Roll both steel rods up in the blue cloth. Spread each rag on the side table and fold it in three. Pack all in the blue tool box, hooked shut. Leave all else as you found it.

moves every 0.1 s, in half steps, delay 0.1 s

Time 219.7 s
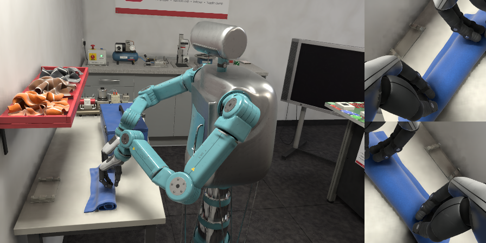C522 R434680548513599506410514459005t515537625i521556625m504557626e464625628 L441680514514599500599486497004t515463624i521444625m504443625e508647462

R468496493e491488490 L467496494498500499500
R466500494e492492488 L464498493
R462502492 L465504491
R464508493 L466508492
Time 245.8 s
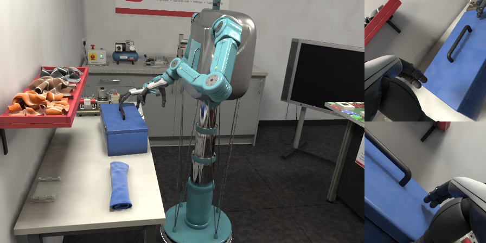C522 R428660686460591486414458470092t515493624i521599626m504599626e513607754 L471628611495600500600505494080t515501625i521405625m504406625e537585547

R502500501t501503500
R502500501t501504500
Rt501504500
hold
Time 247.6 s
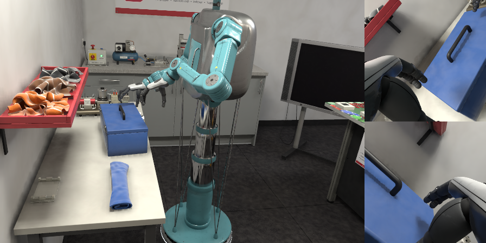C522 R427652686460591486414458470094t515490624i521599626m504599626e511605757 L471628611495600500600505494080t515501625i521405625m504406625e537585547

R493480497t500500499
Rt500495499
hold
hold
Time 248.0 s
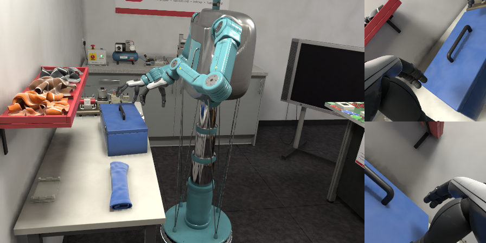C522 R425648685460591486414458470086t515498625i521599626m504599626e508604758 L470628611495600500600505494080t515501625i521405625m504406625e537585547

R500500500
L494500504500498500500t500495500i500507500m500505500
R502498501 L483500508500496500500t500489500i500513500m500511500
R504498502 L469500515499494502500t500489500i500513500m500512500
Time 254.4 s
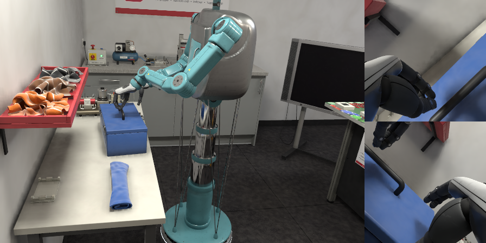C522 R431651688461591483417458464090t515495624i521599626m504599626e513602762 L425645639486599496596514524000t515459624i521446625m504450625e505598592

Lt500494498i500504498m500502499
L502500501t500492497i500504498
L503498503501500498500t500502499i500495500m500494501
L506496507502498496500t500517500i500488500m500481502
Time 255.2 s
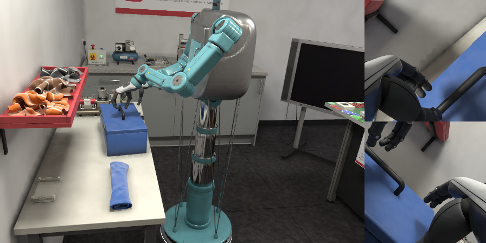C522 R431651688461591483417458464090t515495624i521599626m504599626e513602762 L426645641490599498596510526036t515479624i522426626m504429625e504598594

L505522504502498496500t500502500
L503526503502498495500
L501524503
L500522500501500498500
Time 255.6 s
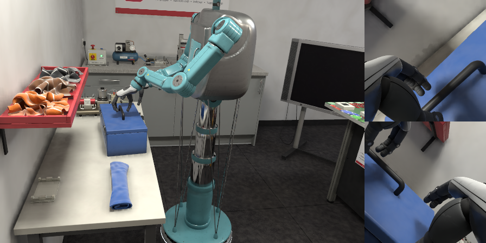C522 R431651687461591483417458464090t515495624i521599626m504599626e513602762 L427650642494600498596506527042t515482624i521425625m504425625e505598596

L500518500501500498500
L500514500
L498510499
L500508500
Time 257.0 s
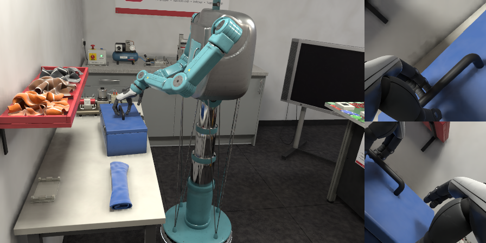C522 R431651688461591483417458464090t515495624i521599626m504599626e513602762 L427654642495600499596506527028t515476624i521432625m504432625e505599598

Lt500496500i500505500m500505500
Lt500496500i500505500m500505500
Lt500496500i500505500m500505500
Lt500496500i500505500m500505500
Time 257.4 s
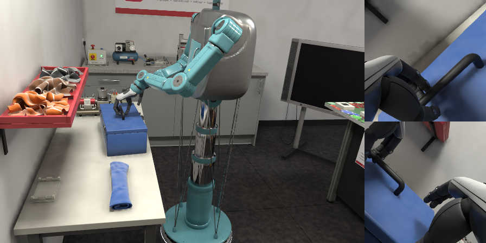C522 R431651688461591483417458464090t515495624i521599626m504599626e513602762 L427654642495600499596506527018t515471624i521438625m504438625e505599598

Lt500496500i500505500m500505500
Lt500496500i500506500m500506500
Lt499495500i500500499m500506500
L500500500t499495500m500501499
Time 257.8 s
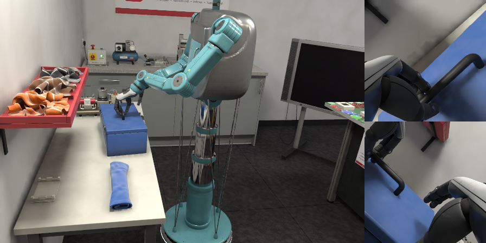C522 R431652688461591483417458464090t515495624i521599626m504599626e513602762 L427654642495600499596506527008t516466624i522443626m504444626e505599598

Lt500495500
Lt500495500m500499499
Lt501493498i499504499m500504499
Lt502483493i499512496m500509497
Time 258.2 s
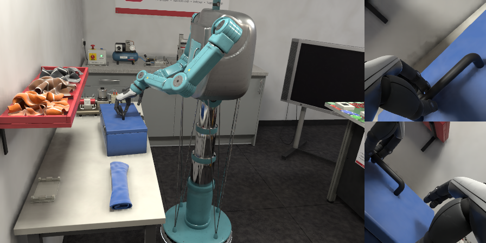C522 R431651688461591483417458464090t515495624i521599626m504599626e513602762 L427654642495600499596505527004t515462625i521442625m504444625e505599598

Lt503473486i499519492m501513494
Lt504472485i499519491
Lt503473486m501510494
Li495517492m500509495
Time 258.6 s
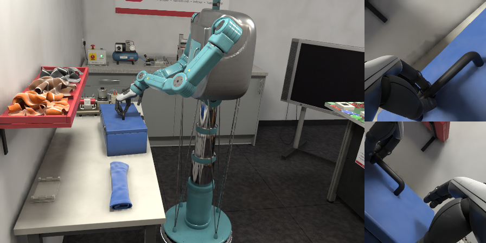C522 R431652687461591483417458464090t515495624i521599626m504599626e513602762 L427655642495600498596505528000t516457623i524446624m505449624e505599598

hold
Lm499507497
L498490504
L498488504
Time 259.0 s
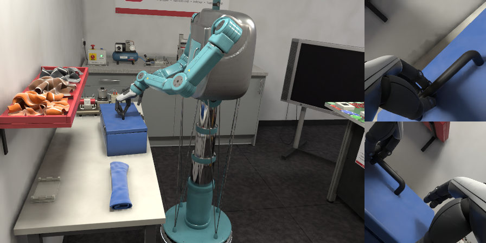C522 R431651687461591483417458464090t515495624i521599626m504599626e513602762 L427655642495600498596505528000t516457622i525446624m505450624e505599598

L499486502
L497484501
L497482501t503476488i495518491
L497480501
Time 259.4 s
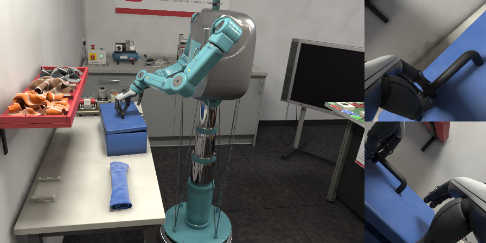C522 R431652687461591483417458464090t515495624i521599626m504599626e513602762 L427654642495600499596505528000t516456622i525446624m504450624e505599597

L496480500
L496480500
L496480498t504478489i498519491m501508495
L498484499
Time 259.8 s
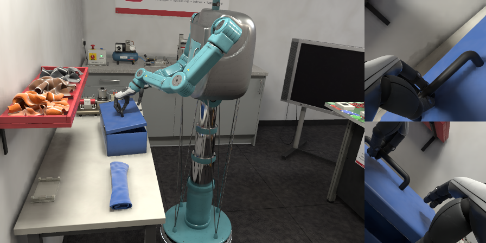C522 R431652688461591483417458464090t515495624i521599626m504599626e513602762 L425651642495600499596505528000t515455622i521445624m504450624e504598597

L500486500
hold
L502482501
hold
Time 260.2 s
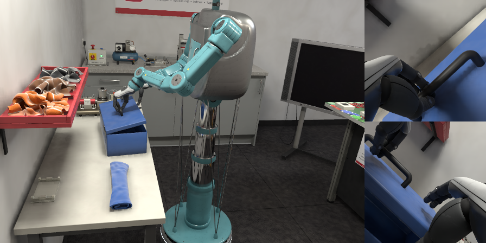C522 R431652687461591483417458464090t515495624i521599626m504599626e513602762 L425650641495600499596505528000t515455622i522445624m505450624e504598597

hold
hold
R496498500499500502500 L501490503500500500500
R490498498 L497486501501500498500
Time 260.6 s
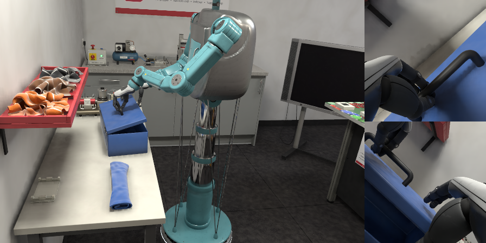C522 R431652687461591483417458464090t515495624i521599626m504599626e513602762 L425649641495600499596505528000t516455622i522445624m505450624e503598597

R485496495498502504500 L494482499502500496500
R481494494498502505500 L492480499502500496500
R478490495498502505500 L492482499502500496500i498520490
R480486496498500505500 L492482499502500495500
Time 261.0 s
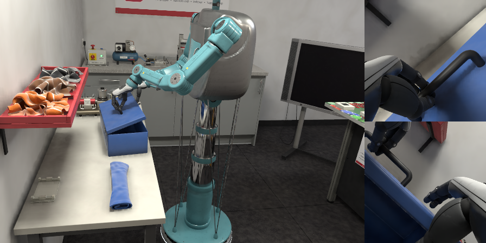C522 R427651686459589482418455465090t515495624i521599626m504599626e512603760 L423647641499600500596501528000t516455622i522445624m505450624e502596597

R481480494498500505500 L490482498502502495500
R484474493498500505500 L491482496502500496500
R485472494498500505500 L491484496502500496500
R489472495 L491484496502500496500e486486498
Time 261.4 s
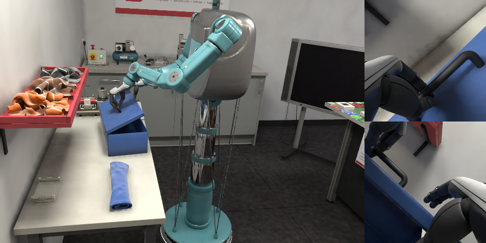C522 R423646685455587481420451466090t515495624i521599626m504599626e509604759 L421645640503600501596497528000t515455622i519445624m505451624e500595598

R491470496498500504500 L489484495502500496500e486484498
R491470496498500505500 L487484494502500496500t504479490e487486501
R491470496498500505500 L489484495502500495500e488488503
R491470496498500505500 L487486494502500495500e488488503
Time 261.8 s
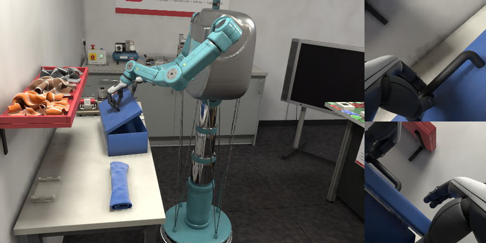C522 R420640684452586480421448467090t515495624i521599626m504599626e508603759 L419644640507600503596493527000t515455622i519446624m505451624e497592598

R492476499 L489486495502500496500e488490503
R494480499 L491488496499500497500e490492502
R496484498499500502500 L493490497t503479490i501519491e493492501
R498490499 L495490496501500498500e496494500
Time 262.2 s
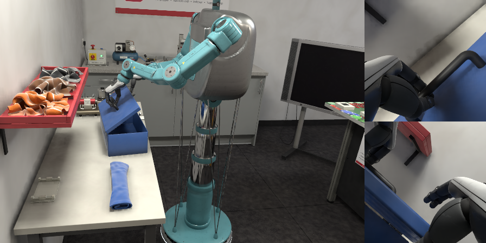C522 R418635684451584479422446467090t515495624i521599626m504599626e506602760 L417642639510599503596489527000t515455622i519446624m505451624e495590599

R498496499499500502500 Le498496499
hold
R503500499 L500494500
hold
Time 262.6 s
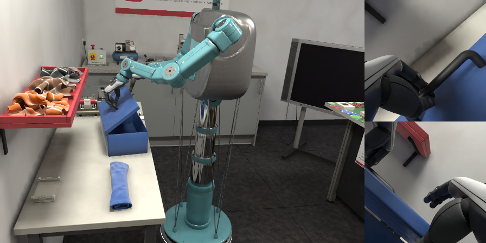C522 R418634683450584479423446467090t515495624i521599626m504599626e505602760 L417642639511599504595488527000t515455622i521446624m505451624e494589599

hold
R498496499
R495494498 Lt501480490
R495494498
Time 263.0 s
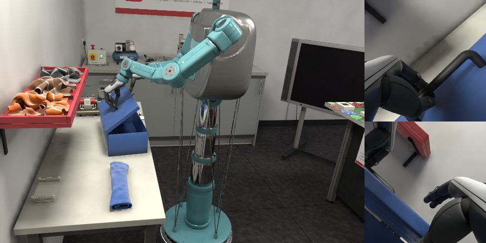C522 R418634683450584479423446467090t515495624i521599626m504599626e505602759 L417642639511599504595488527000t515455622i521446624m505451624e494589600

R496496498
R496494498
R496494500
R496496498
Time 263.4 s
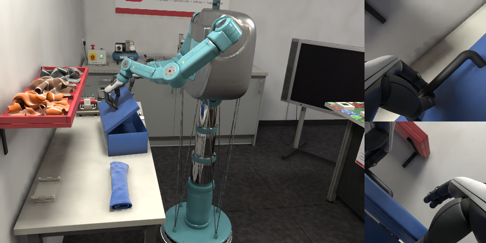C522 R417633683450584479423446467090t515494624i521599626m504599626e504602759 L417642639511599504595488527000t515455622i521446624m505451624e494589600

R496496498 L500494500
R496496498
hold
hold
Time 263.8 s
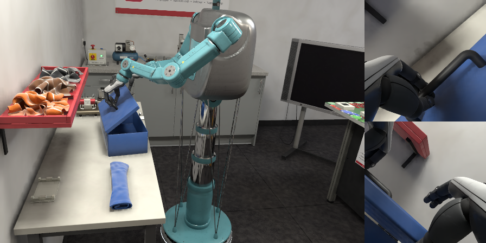C522 R416632683450584479423445467092t515493624i521599626m504599626e503601759 L416642639511599504595488527000t515454622i521446624m505451624e494589600

R500498500
Rt499503501 Lt501481491i499520490
hold
Rt499504501 L500492500500500500500
Rt500505501
Rt500505501
Rt500505501
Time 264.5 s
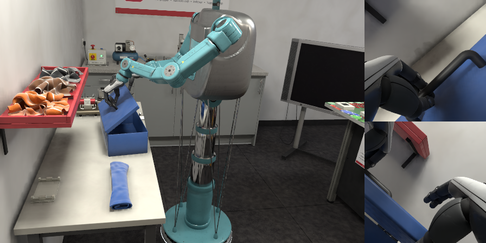C522 R416632683450584479423446467091t515494624i521599626m504599626e503601759 L416642639512599504595488528000t515454622i520446624m505451624e494589600

L502500501t500484493i499517492m500506497
L502502501t500493497i500508497m500503498
Lt500501500i498499500m500499500
L503500503i495497500m500498500
Lt500502500i498498500m500498500
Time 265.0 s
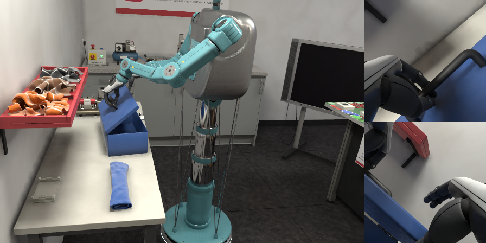C522 R416632683450584479423446467090t515494624i521599626m504599626e503601759 L416642638511599504595488528000t515455622i523446624m504451623e494589600

L503502499499500502500t500502500i499498500m500498500
Lt499505500i500496500m500495500
Lt499512501i500489500m500491500
Lt500513502i500489501m500487501
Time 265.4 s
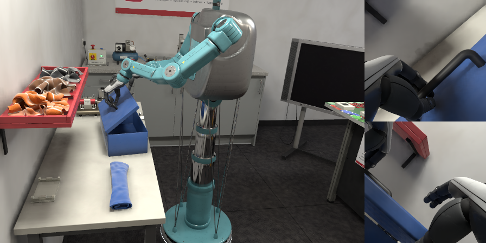C522 R416632683450584479423445467089t515495625i521599626m504599626e503601759 L416642639510599504596489528000t515457622i520442624m504448624e494589600

Lt500512502i500494501
Rt500503501 Lt500512503i500500501
Lt500513503m500497501
Rt500503501 Lt500514502
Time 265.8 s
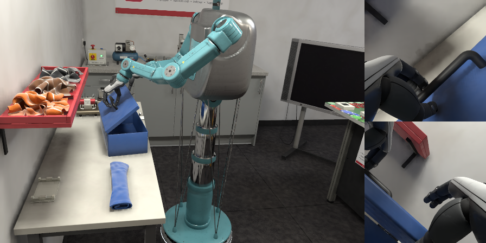C522 R416632683450584479423445467090t515494624i521599626m504599626e503601759 L416642638510599504596489528015t515465623i520433625m504435625e494589600

Lt500514502
Rt500506501 L502506501t500514502
Lt500514502
Rt500507501 Lt499514502
